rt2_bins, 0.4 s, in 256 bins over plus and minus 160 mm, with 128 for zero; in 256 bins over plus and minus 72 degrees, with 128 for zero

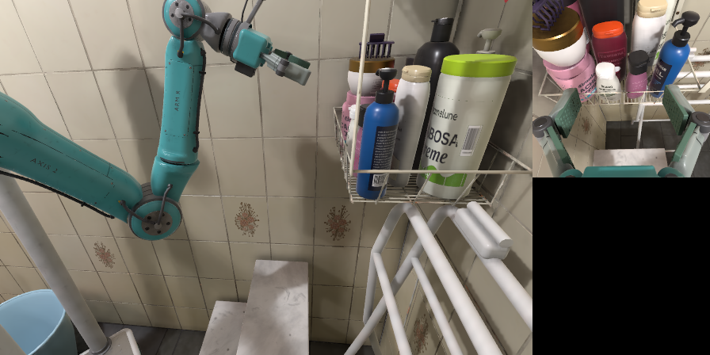R 862 -238 1170, 63 -64 -44, -71 -71 0, 90. Camera 470 -626 1259, 51 71 -49, 79 -61 -6

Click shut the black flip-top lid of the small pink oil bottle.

1 128 128 128 128 128 128 16
